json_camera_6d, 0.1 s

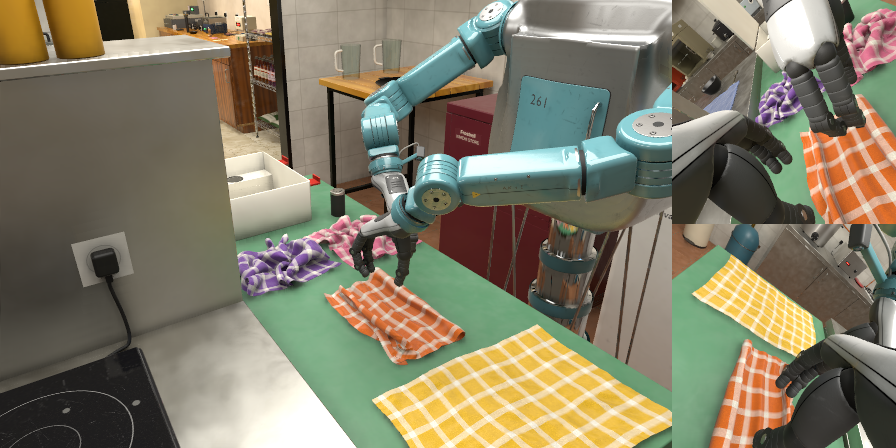R 126 39 999, 3 90 43, 19 42 -89, 48, tips 15 15 125, 21 78 125, 4 78 125. L 83 85 905, 3 90 44, 77 26 -58, 48, tips 15 -15 125, 21 -78 125, 4 -78 125. Base. Camera 601, -3 -90 -44
{"right": {"position": [0.126, 0.039, 0.999], "rotation": [0.982, -0.106, 0.156, 0.187, 0.423, -0.887], "gripper": 0.048, "thumb": [0.015, 0.015, 0.125], "index": [0.021, 0.078, 0.125], "middle": [0.004, 0.078, 0.125]}, "left": {"position": [0.083, 0.085, 0.905], "rotation": [0.635, -0.354, 0.686, 0.772, 0.256, -0.582], "gripper": 0.048, "thumb": [0.015, -0.015, 0.125], "index": [0.021, -0.078, 0.125], "middle": [0.004, -0.078, 0.125]}, "base": [0.000, 0.000, 0.000]}

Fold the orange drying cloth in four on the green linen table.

{"right": {"position": [0.135, 0.039, 0.983], "rotation": [0.949, -0.163, 0.269, 0.313, 0.407, -0.858], "gripper": 0.048, "thumb": [0.015, 0.015, 0.125], "index": [0.021, 0.078, 0.125], "middle": [0.004, 0.079, 0.125]}, "left": {"position": [0.081, 0.076, 0.912], "rotation": [0.725, -0.320, 0.610, 0.688, 0.297, -0.662], "gripper": 0.048, "thumb": [0.015, -0.015, 0.125], "index": [0.021, -0.078, 0.125], "middle": [0.004, -0.078, 0.125]}, "base": [0.000, 0.000, 0.000]}
